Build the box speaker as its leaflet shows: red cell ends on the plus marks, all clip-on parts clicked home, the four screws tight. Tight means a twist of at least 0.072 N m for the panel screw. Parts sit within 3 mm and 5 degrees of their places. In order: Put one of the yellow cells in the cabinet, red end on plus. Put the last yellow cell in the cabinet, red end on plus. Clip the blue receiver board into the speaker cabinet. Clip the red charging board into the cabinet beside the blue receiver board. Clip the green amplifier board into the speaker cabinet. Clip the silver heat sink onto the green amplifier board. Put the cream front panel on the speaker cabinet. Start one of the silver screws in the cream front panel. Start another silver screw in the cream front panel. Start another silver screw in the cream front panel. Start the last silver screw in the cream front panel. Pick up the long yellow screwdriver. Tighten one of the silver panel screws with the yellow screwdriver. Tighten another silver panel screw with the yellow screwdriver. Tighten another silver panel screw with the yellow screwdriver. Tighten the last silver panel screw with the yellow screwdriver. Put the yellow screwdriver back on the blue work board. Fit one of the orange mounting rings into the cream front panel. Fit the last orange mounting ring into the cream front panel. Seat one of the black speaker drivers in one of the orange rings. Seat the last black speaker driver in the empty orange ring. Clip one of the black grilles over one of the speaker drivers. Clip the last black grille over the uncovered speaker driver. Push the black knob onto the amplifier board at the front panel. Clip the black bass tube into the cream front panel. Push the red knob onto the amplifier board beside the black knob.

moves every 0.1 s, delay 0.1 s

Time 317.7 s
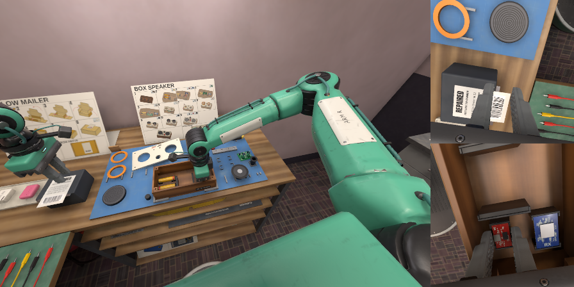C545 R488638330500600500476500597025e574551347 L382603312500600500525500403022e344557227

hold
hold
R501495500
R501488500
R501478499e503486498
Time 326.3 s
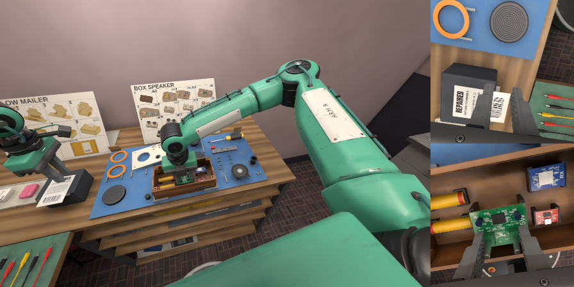C545 R472630326501600500597499524041e557544347 L382602312500600500525500403022e344557228

R502509499
R501508500
R501508499
R502510499
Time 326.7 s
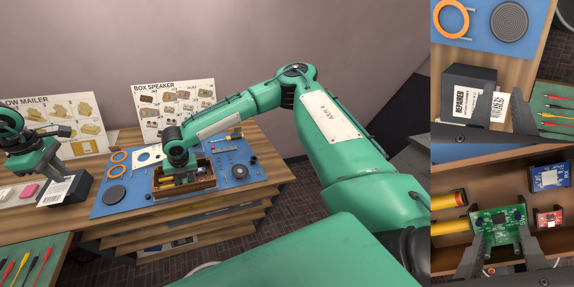C545 R472633326500600501597499524041e556546348 L382602312500600500525500403022e344557228

R502510499
hold
hold
R502504499
R502499499
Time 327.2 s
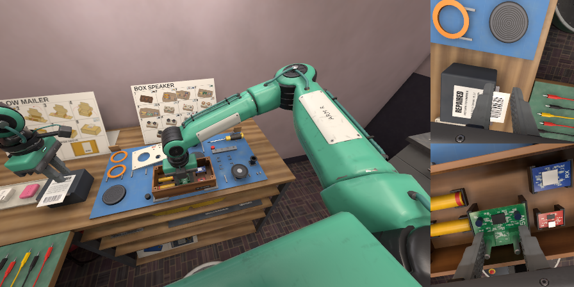C545 R472633326500600501597499524041e556546348 L382603312500600500525500403022e344557228

R502498499
hold
hold
hold
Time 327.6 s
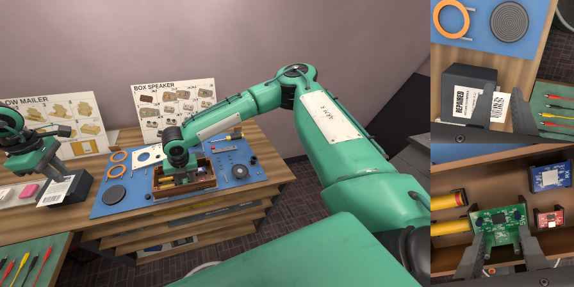C545 R472633325500600500597500524041e557546348 L382602312500600500525499403022e344557228

hold
R502499499500500500510
R501500499500500500509
R500500499
hold
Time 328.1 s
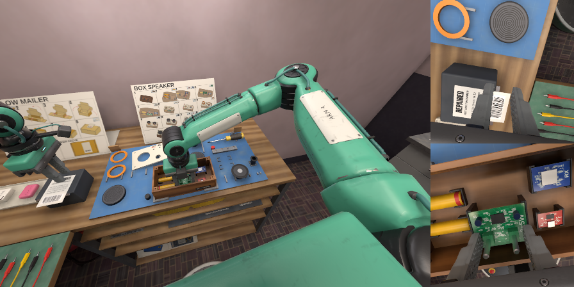C545 R472633325500600500597500524050e557546348 L382602312500600500525500403022e344557228

R500499499
R500494499
R501488499e501491499
R502478500
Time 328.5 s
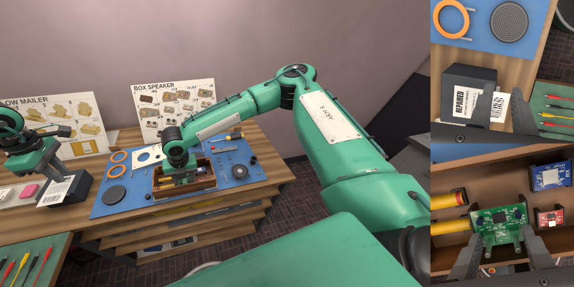C545 R472632325500600500597500524050e556545348 L382602312500600500525499403022e344557228

R502470501
R508472509500494500500
R514479520500487500473
R523492532500480500500
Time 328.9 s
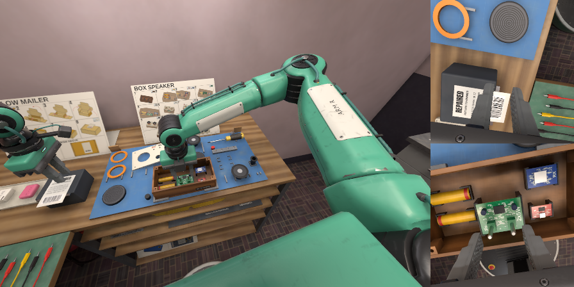C545 R473622327500600501596500528050e560539347 L382603312500600500525500403022e344557228

R528502541500475500500e532507499
R531507546500472500500e532508498
R531507547500470500500
R531507546500470500500
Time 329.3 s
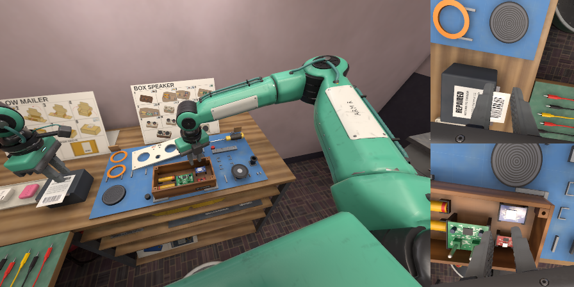C545 R483621343500600500581500558023e573541346 L382602312500600500525499403022e344557228

R531507546500471500500
R532507547501471500500
R531508546501471500500e516508497
R531508546501470500500e511507498
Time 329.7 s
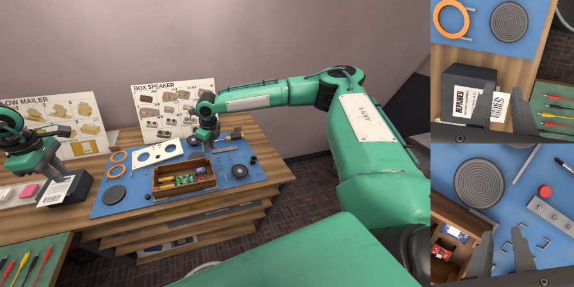C545 R496624364500600500549500587023e585546345 L382602312500600500525500403022e344557228

R530507546501470500500
R531508546501471500500
R531508547501471500500
R530508546501471500500
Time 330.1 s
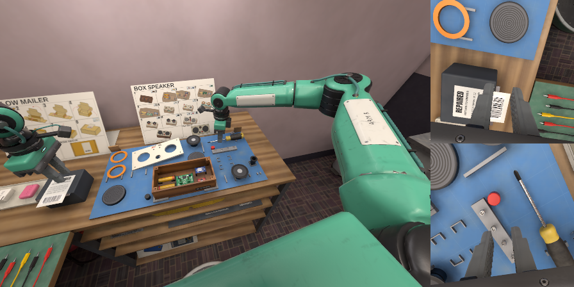C545 R509628384500600500507500600023e590551344 L382603312500600500525500403022e344557228

R529508544501472500500e496509502
R525507538501476500500
R520505532501480500500
R514503521501485500500
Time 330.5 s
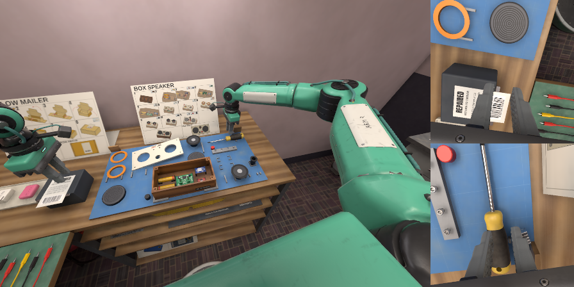C545 R522633405500600500464500593023e590556344 L382603312500600500525500403022e343557227

R509501512501491500500
R505500505
R501499501500499499500
hold
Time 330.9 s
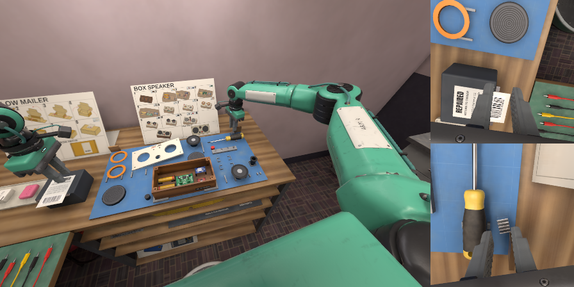C545 R525633410500600500454500589023e589557344 L382603312500600500525500403022e343557227

R500499499
hold
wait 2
R500499499
hold
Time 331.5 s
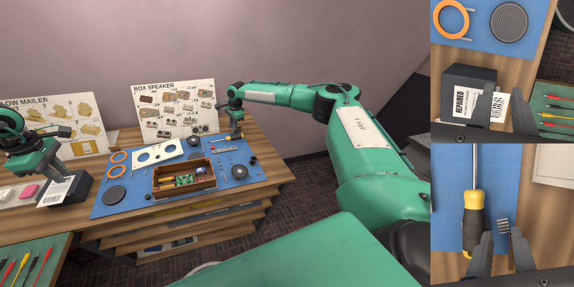C545 R525633410500600500454500589023e589557344 L382603312500600500525500403022e343557227

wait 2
R500500499
R501503499500499501500
R501504500
R502505500
R501505500501499500500
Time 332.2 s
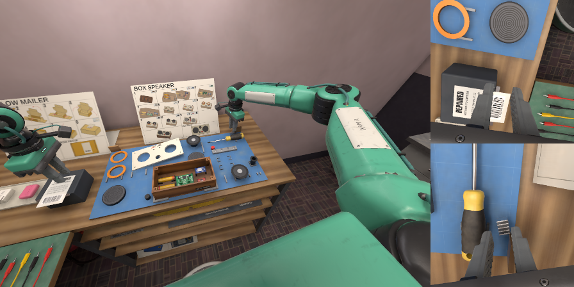C545 R525635410500600500453500588023e589558344 L382603312500600500525500403022e343557227

R501505499
R500505499
R500505499
R501505499
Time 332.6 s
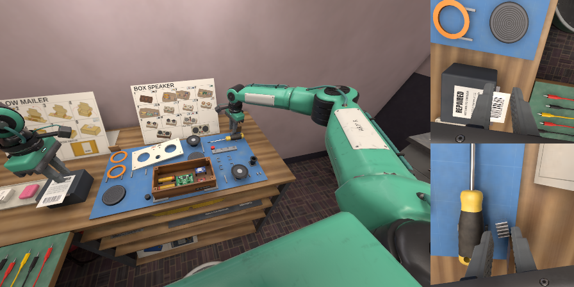C545 R525638410500600501452499588023e588559344 L382603312500600500525500403022e343557227

R501505499
R501505500
R500505500
R500505499
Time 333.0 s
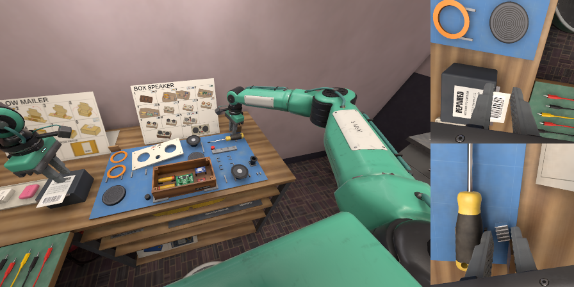C545 R525640410500600501452499588023e588561345 L382603312500600500525500403022e343557227

Re496499501
hold
R500499499
hold
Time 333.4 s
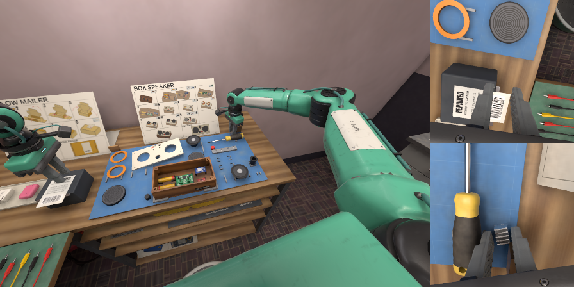C545 R525641410500600501452499588023e588560345 L382603312500600500525499403022e343557227

R501499499500500500477
hold
hold
hold
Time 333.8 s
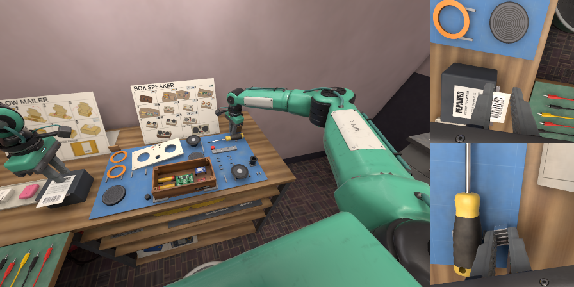C545 R525641410500600500452499588015e588560345 L382603312500600500525500403022e343557227

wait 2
R500494499
R500488499
R501477499
R500470497
R494469490500501500500
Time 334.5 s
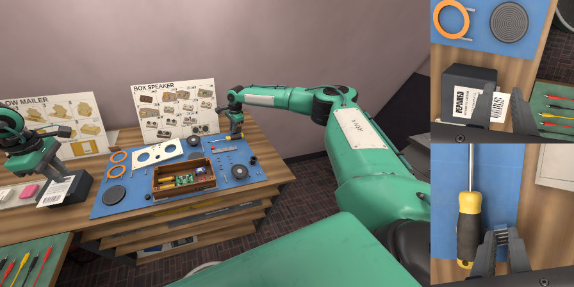C545 R525635410500600501452499588015e589557344 L382603312500600499525499403022e344557227

R488474480500502500500
R480483469500503500500e501487499
R473490460499503500500
R470493455499503500500
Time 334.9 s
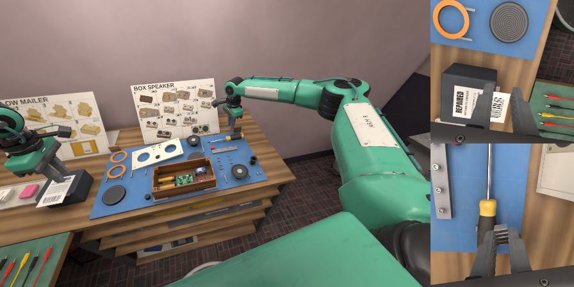C545 R520626403500600501454499589015e591552343 L382603312500600499525499403022e343557227

R469493455500504500500
R468493453500504500500e491493502
R469493453499504500500e487492503
R469493454499504501500e484493504
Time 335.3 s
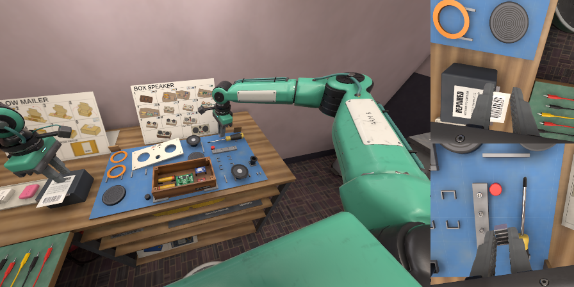C545 R507623383500600501459499591015e590549343 L382603312500600499525499403022e343557227

R468493454499504501500e483494504
R469493454500504500500e478495505
R469493453500504500500e475495505
R469493454500504500500e473494505
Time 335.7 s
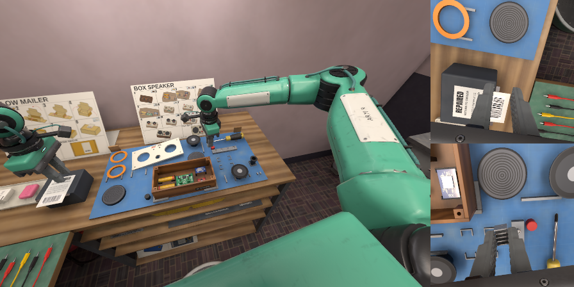C545 R492620361500600501466499594015e580545345 L382603312500600499525499403022e344557228

R469493454499504500500e470493504
R469493455499504500500e468492503
R471494456500504501500
R474497461500504501500
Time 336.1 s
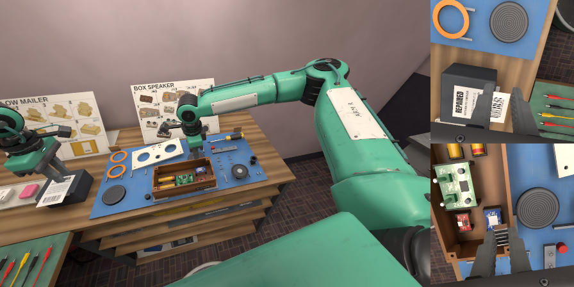C545 R478617342500600501472499596015e567541347 L382602312500600499525499403022e344557228

R480503469500503500500
R488514481
R496523491
R500522497
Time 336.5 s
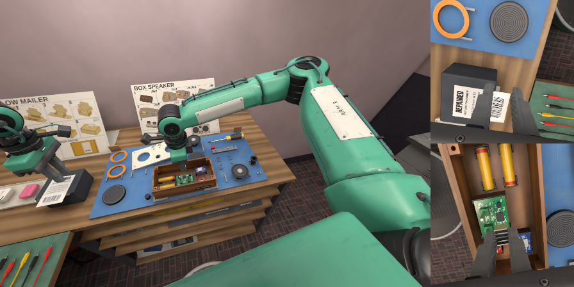C545 R471621331500600501475499597015e559544348 L382602312500600500525500403022e344557228

R501515499
hold
hold
hold
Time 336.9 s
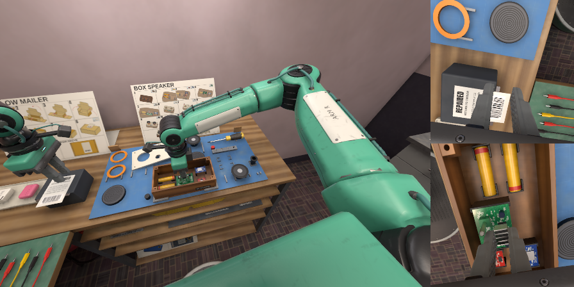C545 R470626330500600501475499597015e558546348 L382602312500600500525500403022e344557228

hold
R501500500
hold
R502502500500501500500
R503505500
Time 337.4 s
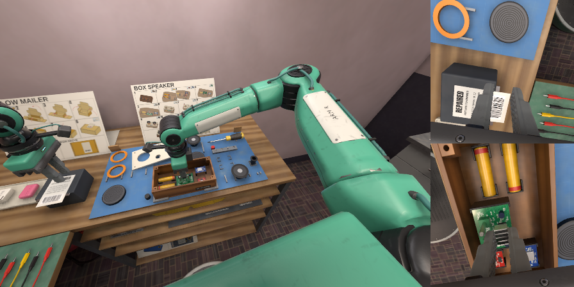C545 R470627331500600501475499597015e558546348 L382602312500600500525500403022e344557228

R503508501499501501500e499504500
R502509500
R501508500
R501508500
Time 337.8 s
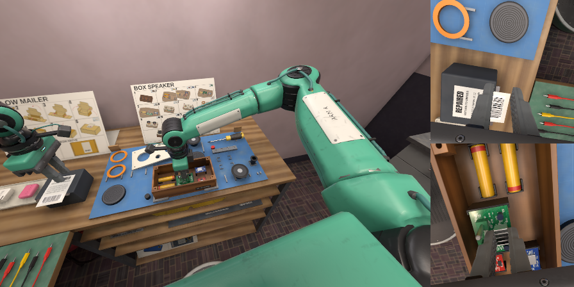C545 R471629331499600500476500597015e559547348 L382602312500600500525500403022e344557228

R501510500
hold
hold
R502504500
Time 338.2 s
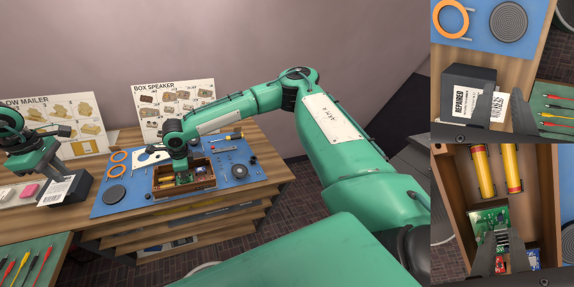C545 R470630332499600500476500597015e558548349 L382602312500600500525500403022e344557229

R502499500
R502498500
hold
hold
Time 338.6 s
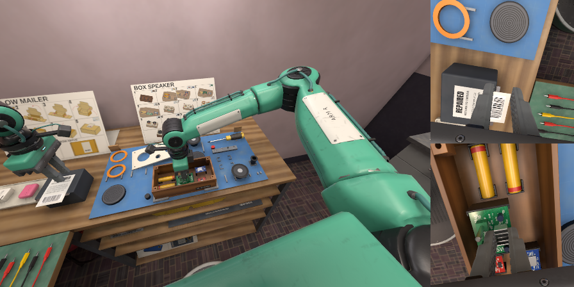C545 R471630331499600500476500597015e559547348 L382602312500600499525499403022e344557228

hold
R502499500
R502500500500500499510
R502500500500500499508
R501500499500500500500
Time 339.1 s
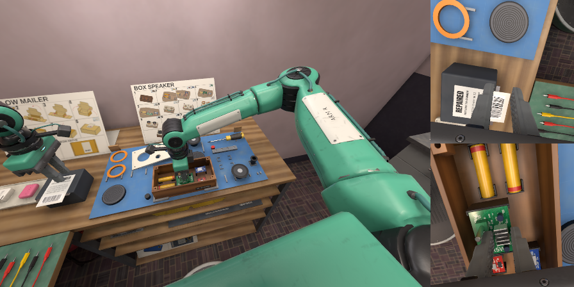C545 R471630331500600500476500597024e559548348 L382602312500600500525500403022e344557228

hold
R501499499
R501494499
R501487500
R500476501501501500500
